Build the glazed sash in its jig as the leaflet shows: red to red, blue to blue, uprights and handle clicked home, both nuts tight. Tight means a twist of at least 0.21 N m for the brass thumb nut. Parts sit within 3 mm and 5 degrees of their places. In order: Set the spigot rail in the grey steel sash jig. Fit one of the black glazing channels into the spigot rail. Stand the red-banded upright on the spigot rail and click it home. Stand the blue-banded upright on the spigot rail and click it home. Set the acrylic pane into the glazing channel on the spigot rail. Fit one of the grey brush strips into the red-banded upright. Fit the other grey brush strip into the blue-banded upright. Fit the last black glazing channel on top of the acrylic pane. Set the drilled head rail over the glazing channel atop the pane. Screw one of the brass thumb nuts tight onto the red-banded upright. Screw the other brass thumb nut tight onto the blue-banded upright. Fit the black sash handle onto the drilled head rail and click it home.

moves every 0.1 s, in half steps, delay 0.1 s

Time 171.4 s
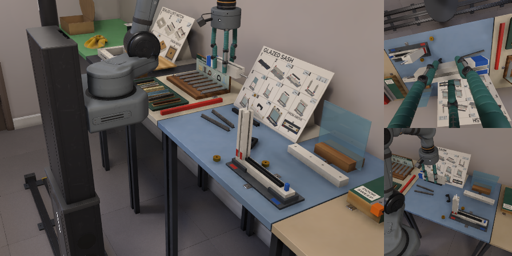C527 R533615591500600499412501548051e479521578

B501444501
B501449500
B500459500
B500473500
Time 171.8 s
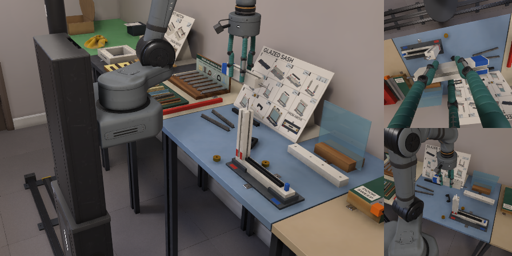C527 R546615570500600500412500548051e490521557

B500488500
hold
hold
hold
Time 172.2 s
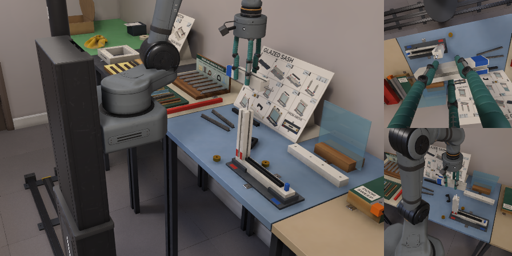C527 R548615566500600500412500548051e494521550

hold
hold
hold
hold
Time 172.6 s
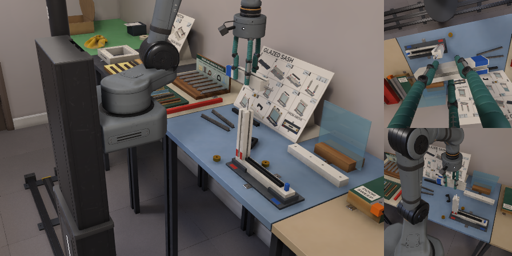C527 R548615566500600500412500548051e494521551

hold
hold
R498492498504510513500
R497486495509522530500
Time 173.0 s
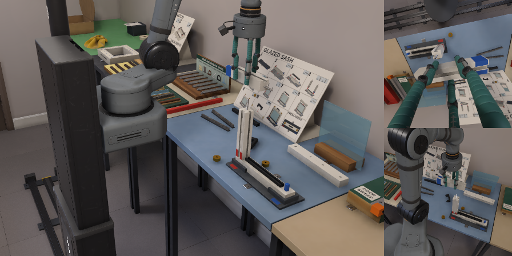C527 R547615566499600500413499549051e494521551

R502486490512532543500
R503492482515540550500
R502498478519544552500
R503502474519544552500
